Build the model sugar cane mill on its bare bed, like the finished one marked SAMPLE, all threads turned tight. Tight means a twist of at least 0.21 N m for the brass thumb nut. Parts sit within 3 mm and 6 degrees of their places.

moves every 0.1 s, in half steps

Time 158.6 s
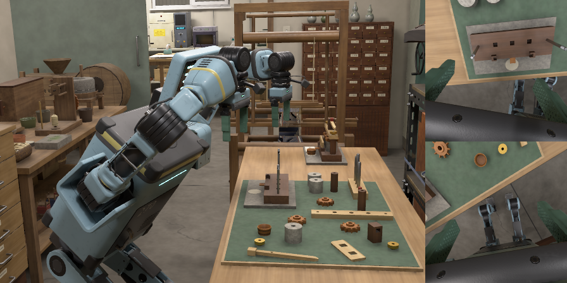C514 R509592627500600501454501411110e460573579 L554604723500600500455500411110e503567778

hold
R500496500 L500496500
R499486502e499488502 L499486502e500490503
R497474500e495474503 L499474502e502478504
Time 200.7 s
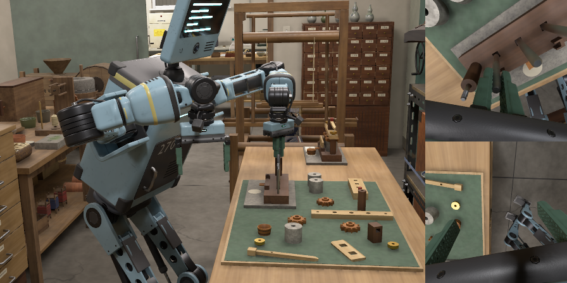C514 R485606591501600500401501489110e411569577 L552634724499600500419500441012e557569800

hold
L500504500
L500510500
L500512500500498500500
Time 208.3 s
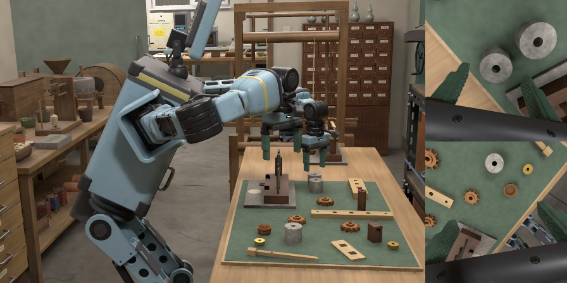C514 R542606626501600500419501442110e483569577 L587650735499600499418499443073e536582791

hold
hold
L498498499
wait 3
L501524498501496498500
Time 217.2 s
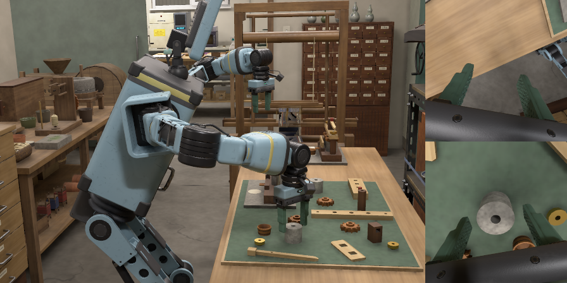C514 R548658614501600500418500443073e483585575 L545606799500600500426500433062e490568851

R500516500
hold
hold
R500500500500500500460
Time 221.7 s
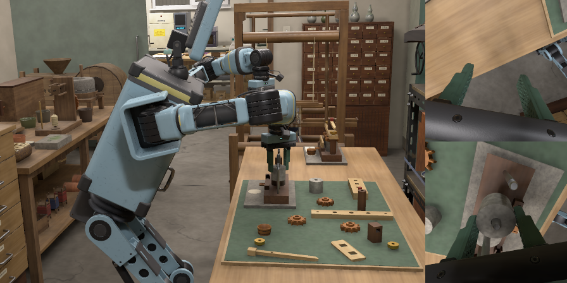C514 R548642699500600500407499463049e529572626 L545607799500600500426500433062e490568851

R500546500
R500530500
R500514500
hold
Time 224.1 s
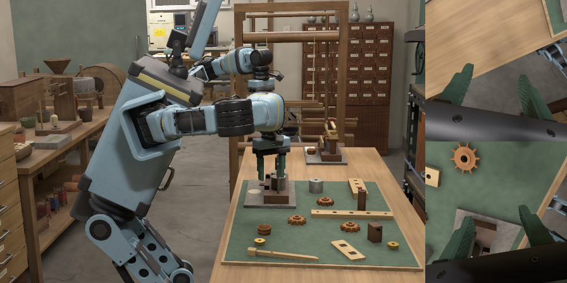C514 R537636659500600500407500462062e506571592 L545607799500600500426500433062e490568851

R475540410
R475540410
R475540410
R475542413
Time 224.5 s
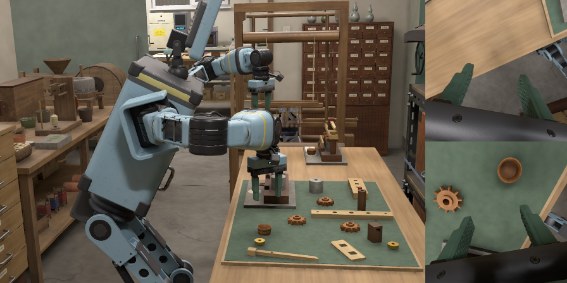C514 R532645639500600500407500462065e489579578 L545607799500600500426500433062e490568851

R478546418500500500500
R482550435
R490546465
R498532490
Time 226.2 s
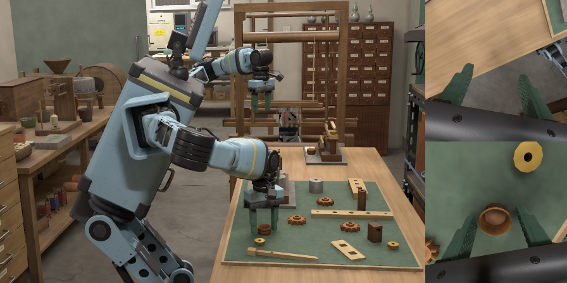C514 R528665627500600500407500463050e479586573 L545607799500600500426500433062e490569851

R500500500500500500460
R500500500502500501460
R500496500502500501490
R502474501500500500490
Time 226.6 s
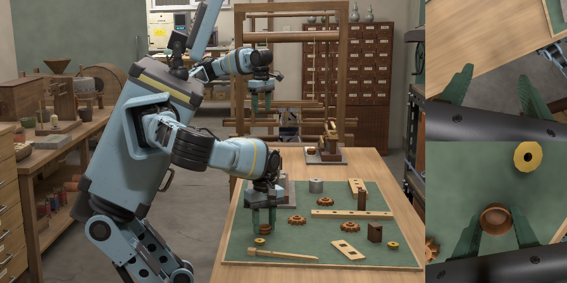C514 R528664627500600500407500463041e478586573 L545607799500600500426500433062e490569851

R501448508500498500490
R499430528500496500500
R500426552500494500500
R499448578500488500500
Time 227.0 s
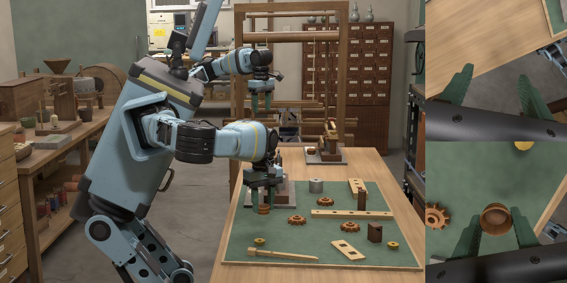C514 R529649636501600500409501459041e481582574 L545607799500600500426500433062e490569851

R499474597500482500500
R501490603500480500500e592476553
R499496605500482500500e593474561
R499500605500482500500
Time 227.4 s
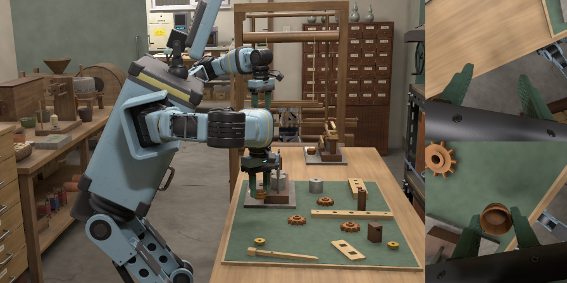C514 R528647659500600500416500446041e500577586 L545606799500600500426500433062e490568851

R499502605502482501500
R499500605502482501500
R498500607501482498500e573492590
R499500605501482498500e565490596
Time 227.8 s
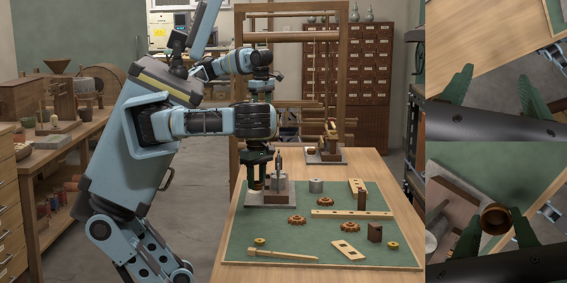C514 R528647682500600500424500435041e518575604 L545607799500600500426500433062e490568851

R499498605500482500500e557492599
R501498606502482501500
R501504603502482501500
R500516598501482498500
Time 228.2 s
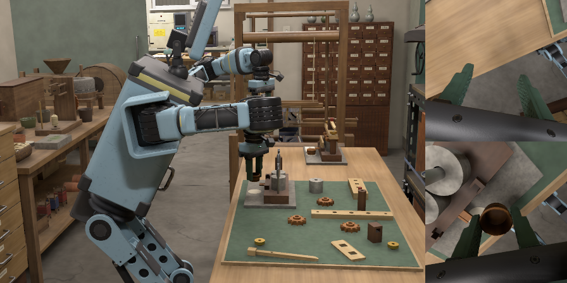C514 R528648706499600500434500425041e529575627 L545607799500600500426500433062e490568851

R498528588501484498500
R500536555501490498500e514520554
R501540520e506518524
R502526501
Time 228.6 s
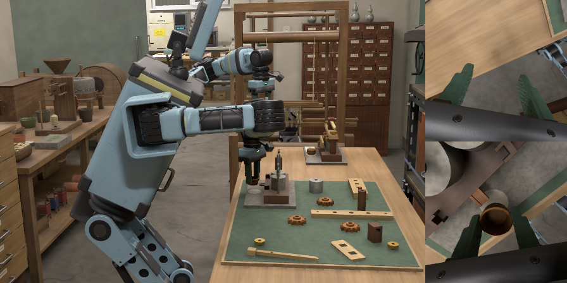C514 R527655716500600501438501421041e533580641 L545607799500600500426500433062e490568851

hold
hold
R500500500
R500502500
R498510499
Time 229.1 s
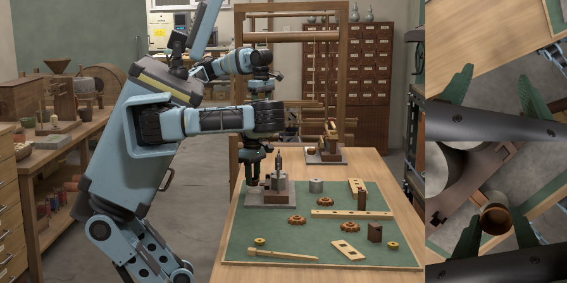C514 R527656716500600501438501421041e533581641 L545607799500600500426500433062e490568851

R498518499502500501500
R499522502
R500522500
R500516500
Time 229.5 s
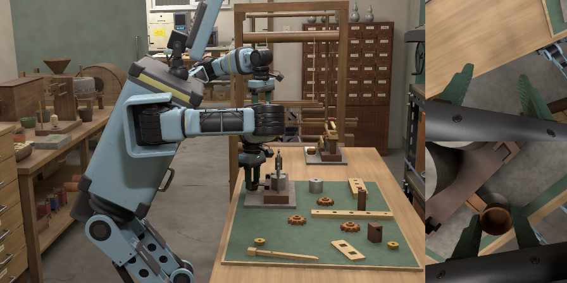C514 R527660716499600502438501421041e533584641 L545607799500600500426500433062e490568851

R503510500
R504504498
R506502500
R506500500
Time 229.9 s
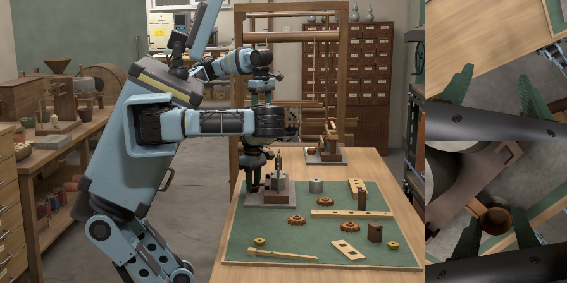C514 R528662716499600502438501421041e533585641 L545607799500600500426500433062e490568851

R506500500
hold
hold
hold
R500500500500500500513
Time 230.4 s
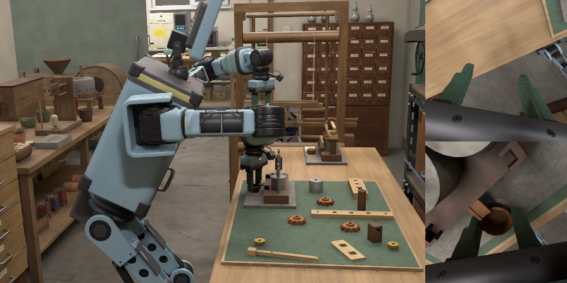C514 R529662716499600502438501421041e533585640 L545607799500600500426500433062e490568851

hold
hold
hold
R500486500
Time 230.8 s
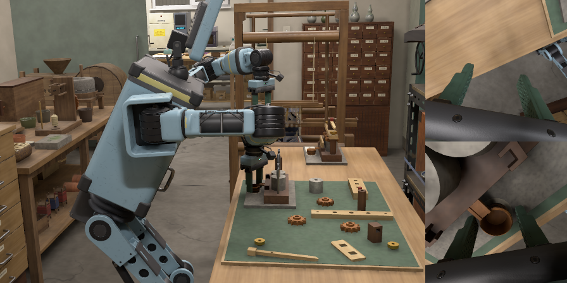C514 R529662716499600502438501421054e533585640 L545607799500600500426500433062e490568851

R500462500
R500432500
R499408502
R504398501e491438495
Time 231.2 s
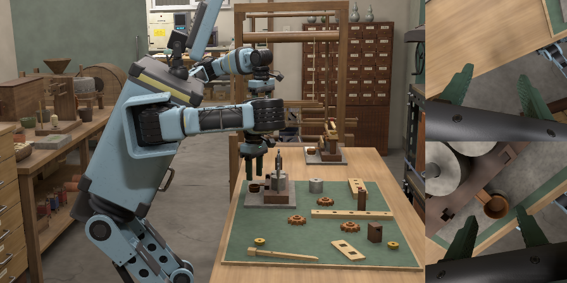C514 R529648716500600502438501421054e533577639 L545607799500600500426500433062e490568851

R514396502e490438494
R537406503499504502505e491454498
R566424504499510502500e493468505
R590450506500514500504
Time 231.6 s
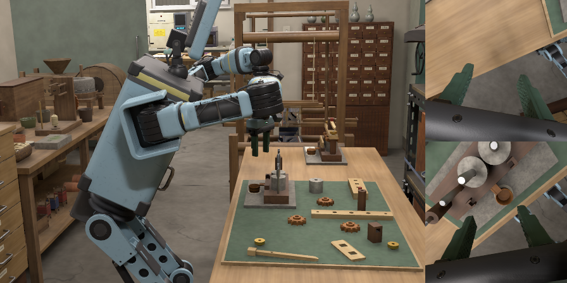C514 R537627716499600501436500424059e531566639 L545606799500600500426500433062e490568851

R603478506500516500500
R608490506500516500505
R610494505498516499500
R610500505500516497505
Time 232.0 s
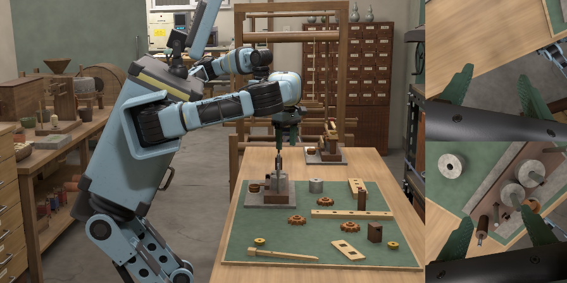C514 R560624717499600501427499432067e532568645 L545607799500600500426500433062e490568851

R608508506500516497500
R598530505498514499500
R580562505498510499500
R556588503500506497500
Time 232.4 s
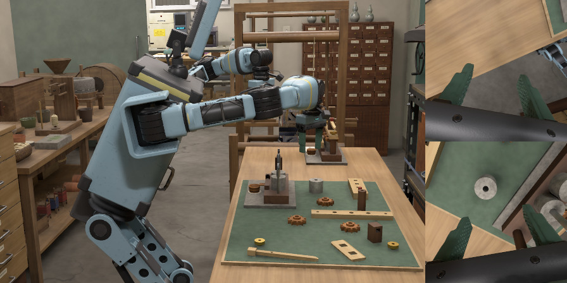C514 R581631718498600500420499440072e533574658 L545607799500600500426500433062e490568851

R528600501
R510590501500500497503
R502564501
R502536501
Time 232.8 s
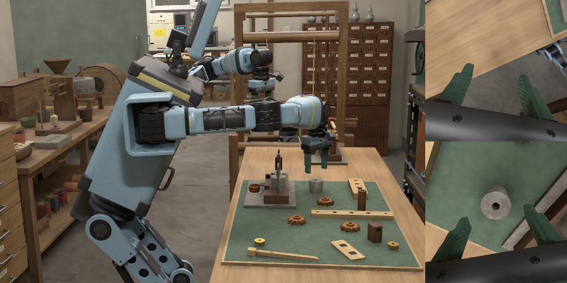C514 R585649718499600500419500441075e533585661 L545607799500600500426500433062e490568851

R500516500
hold
hold
hold
hold
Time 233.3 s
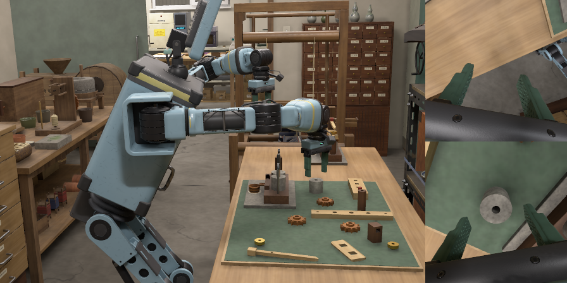C514 R585651718500600500419500441075e533586661 L545607799500600500426500433062e490568851

R500522500502504501500
R500544500
R500546500500502500500
R501532498
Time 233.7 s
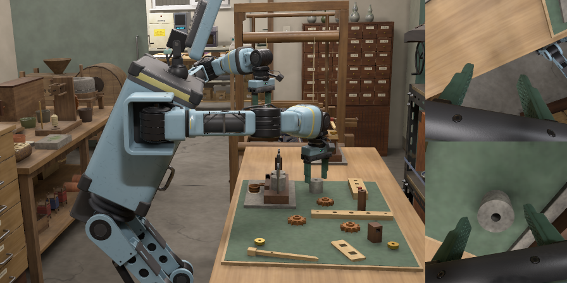C514 R585658718499600501418500442075e533590662 L545607799500600500426500433062e490568851

R500518500
hold
hold
R500500500500500500460
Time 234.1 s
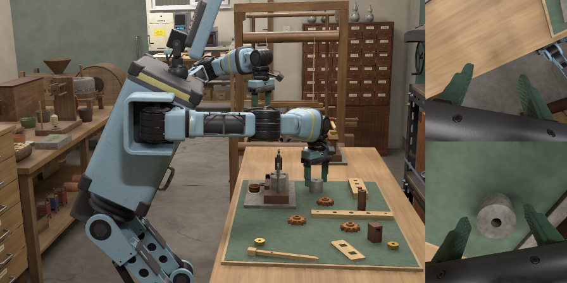C514 R585660718499600501418500442075e533591662 L545607799500600500426500433062e490568851

R500500500500500500460
R500500500500500500460
R500498500500500500460
R500498500500500500460
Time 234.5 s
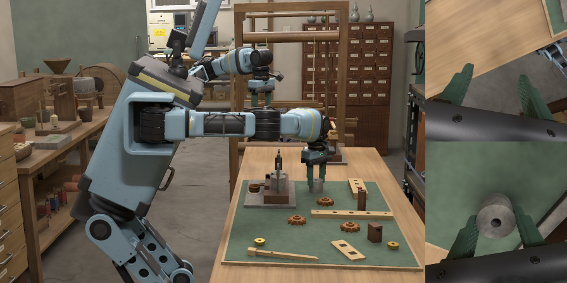C514 R585660718499600501418500442049e533591662 L545607799500600500426500433062e490568851

R500498500500500500490
R500496500500500500490
R500478500500500500490
R496454502
R487430502e503452484
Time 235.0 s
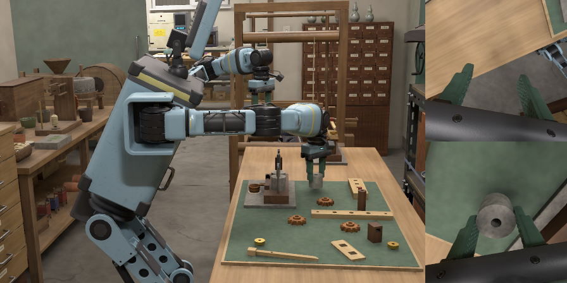C514 R584653719499600501418500442049e533588661 L545607799500600500426500433062e490568851

R476416503499502502500
R464414506499508502500
R451420511500512500500
R440430512500514500500
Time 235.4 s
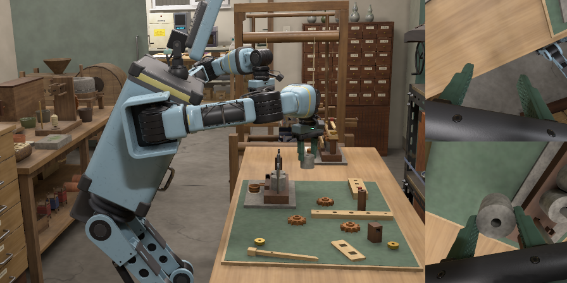C514 R575635720500600501415500448049e533576656 L545607799500600500426500433062e490568851

R432438515502516501500
R428440517502516501500
R427444514499514502500
R429456515499514502500
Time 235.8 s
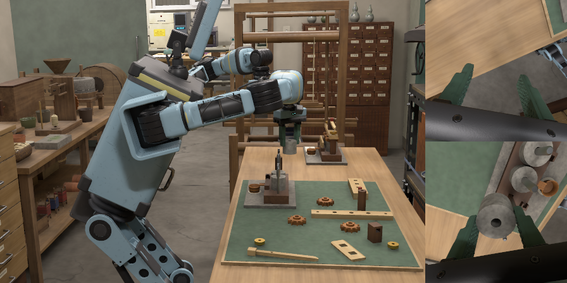C514 R560622724499600501409500458049e532567651 L545607799500600500426500433062e490568851

R433476514500514500500
R458504509500510500500
R483524504e501506498
R496522502e502506501
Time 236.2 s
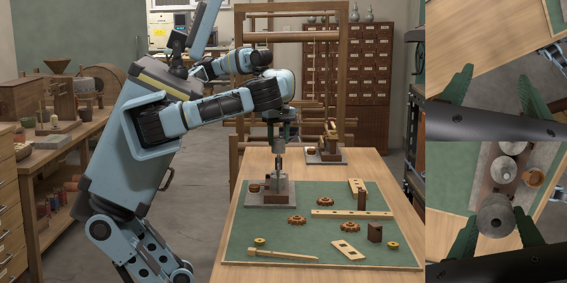C514 R552624725499600501407500463049e531565650 L545607799500600500426500433062e490568851

hold
hold
hold
R503504500
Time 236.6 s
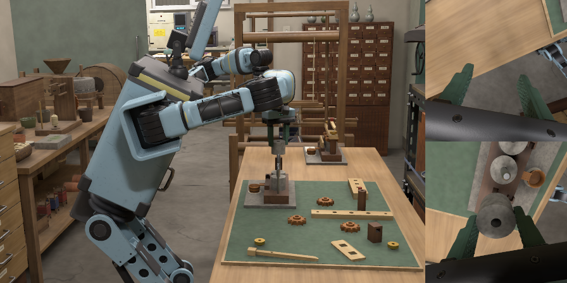C514 R552624725499600501407500463049e531565650 L545607799500600500426500433062e490568851

R503510500
R501514498
R500516500
R500526500
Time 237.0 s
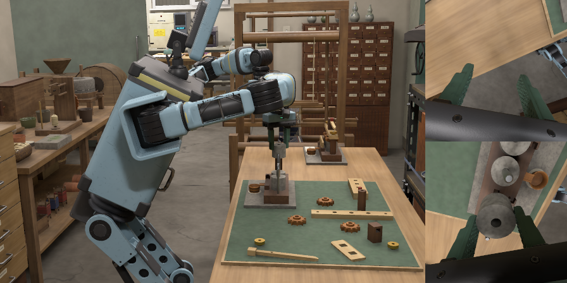C514 R552628725499600501407500463049e532567650 L545607799500600500426500433062e490568851

R499538502
R500550500
R500560500
R500564500
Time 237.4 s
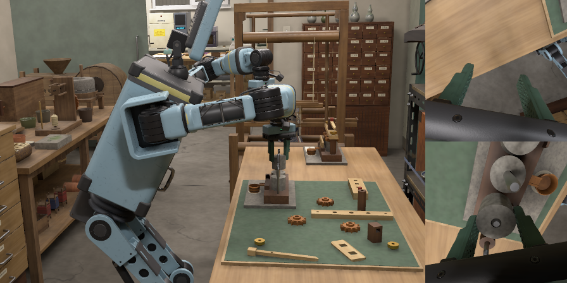C514 R552640725499600501407500463049e533573651 L545607799500600500426500433062e490568851

R498560499
R500546500
R500530500
R500514500
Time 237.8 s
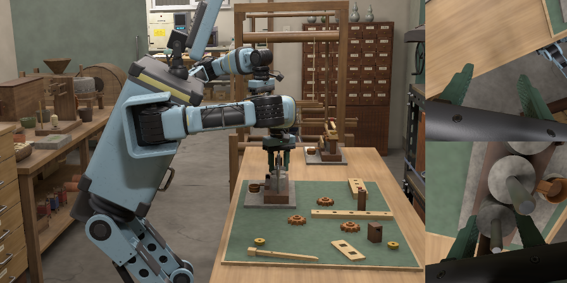C514 R552649725499600501407500463049e534579651 L545607799500600500426500433062e490568851

hold
hold
R500502500500500500513
hold
hold
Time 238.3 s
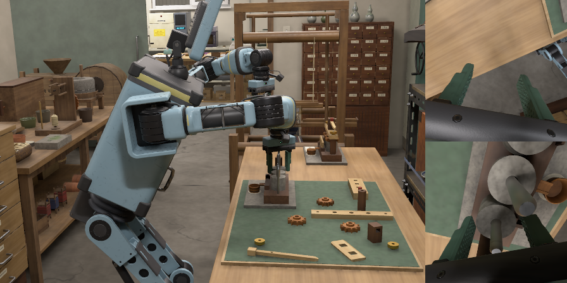C514 R552649725499600501407500463062e534579651 L545607799500600500426500433062e490568851

hold
R500496500e498490499
R500474500
R500450500
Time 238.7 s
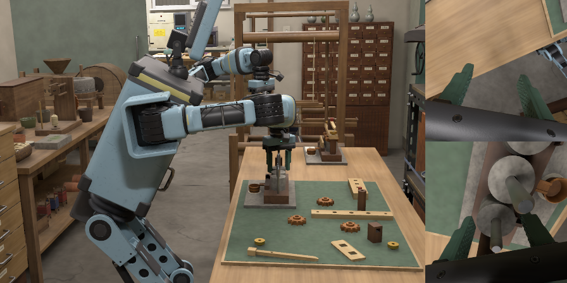C514 R552647725499600501407500463062e534577651 L545607799500600500426500433062e490568851

R500434500
R498424499
R502416489
R505412475
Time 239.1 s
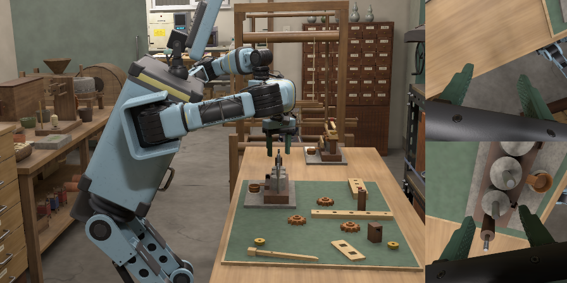C514 R552631724500600501407500463062e532569649 L545607799500600500426500433062e490568851

R511440444502500501500
R519474413502502501500
R523504396e487502415
R525520395500502500500e482506416
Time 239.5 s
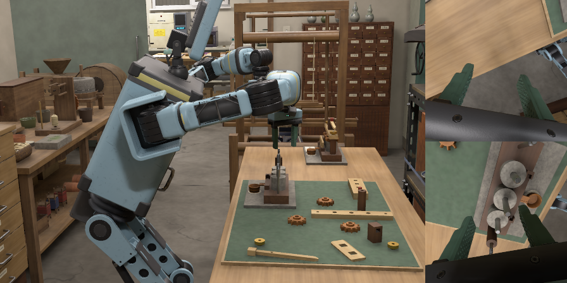C514 R556623707499600502407500464062e529565634 L545607799500600500426500433062e490568851

R522526398500504500500
R522526398500504500503
R522524398
R522528398499502502500
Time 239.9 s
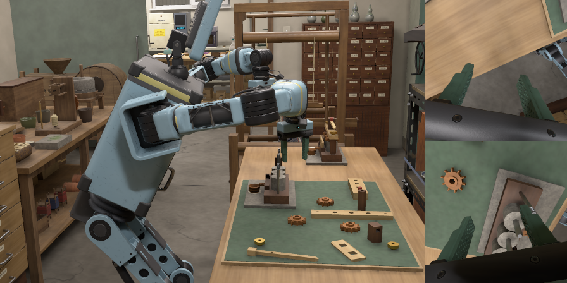C514 R561629685500600502406500466065e524569616 L545607799500600500426500433062e490568851

R524526399
R524526399498504499500e466510442
R523526396
R523524396500502500500
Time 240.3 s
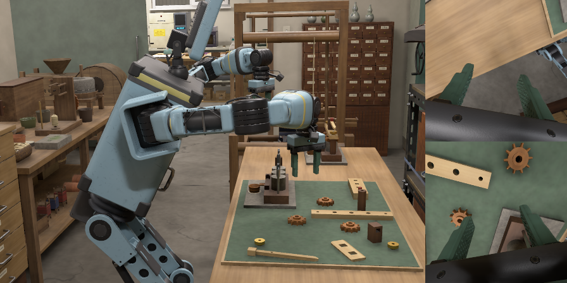C514 R566634662500600501405501468065e516573602 L545607799500600500426500433062e490568851

R522526398499502502500
R524526399500504500500
R524526399
R523526396498502499503
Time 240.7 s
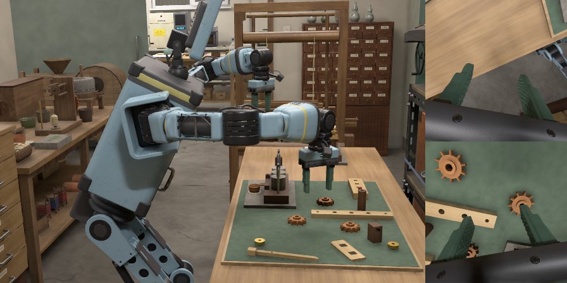C514 R571640639500600501405500470065e509578593 L545607799500600500426500433062e490568851

R523524396498502499500e476506476
R523526396500504500500e483508483
R525524400
R522526400497502500500
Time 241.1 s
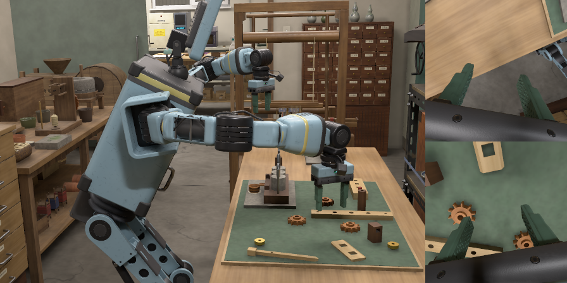C514 R577646616499600501404500472068e505581589 L545607799500600500426500433062e490568851

R525522397498502499500
R523526396498504499500
R524530399
R522534410498502499500
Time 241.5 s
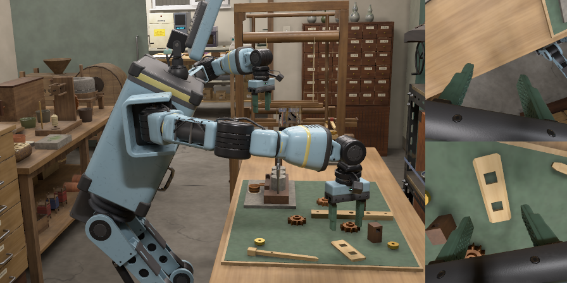C514 R582652594500600500403500474068e506585589 L545607799500600500426500433062e490568851

R514540441
R508542475
R504526493
R503508500
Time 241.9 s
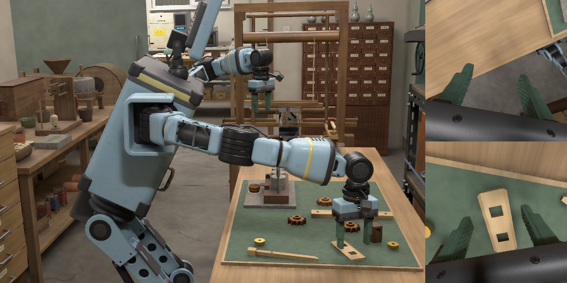C514 R584660585500600500403500474068e508589592 L545607799500600500426500433062e490568851

hold
hold
R500518500
R500536500
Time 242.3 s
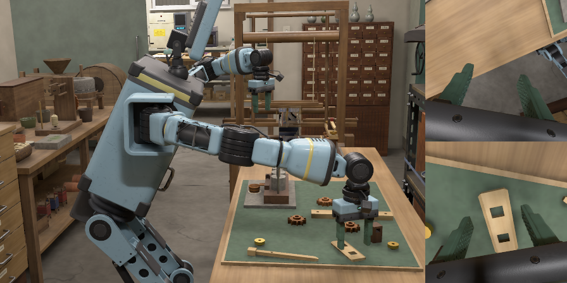C514 R584661585500600500403500474068e509590592 L545607799500600500426500433062e490568851

R500536500
R500524500
R499514502
hold
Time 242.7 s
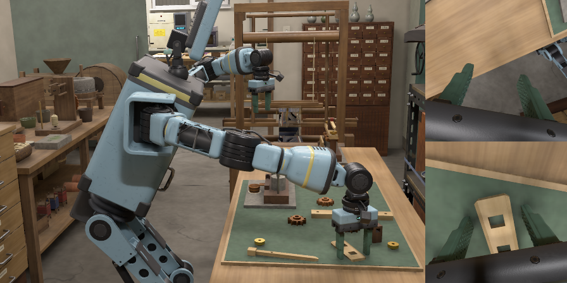C514 R584667585500600500403500475068e509593593 L545607799500600500426500433062e490568851

R500500500
R500500500500502500460
R500500500500502500460
R500500500500500500460
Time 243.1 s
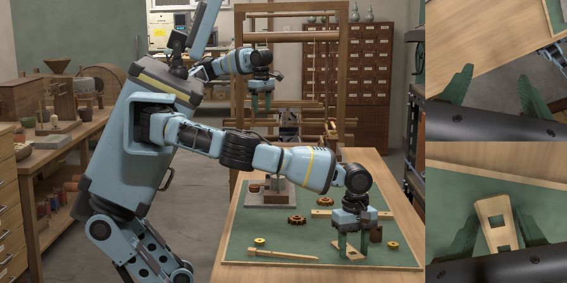C514 R584667585500600500403500475046e509593593 L545607799500600500426500433062e490568851

R500500500500500500460
R500496503500500500490
R498476509501498498490
R495456522503496497490e480472480
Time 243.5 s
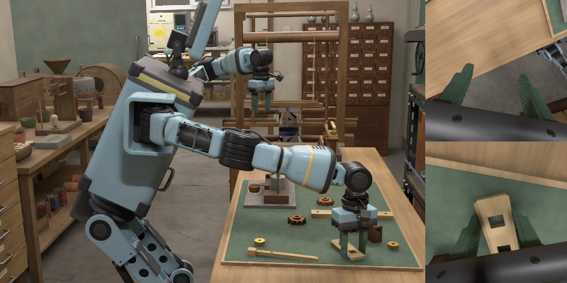C514 R583665586500600500403500475043e508592592 L545607799500600500426500433062e490568851

R488452553503490490500e465462467
R482456582505484485500
R479458595506482484500
R479460595507484485500
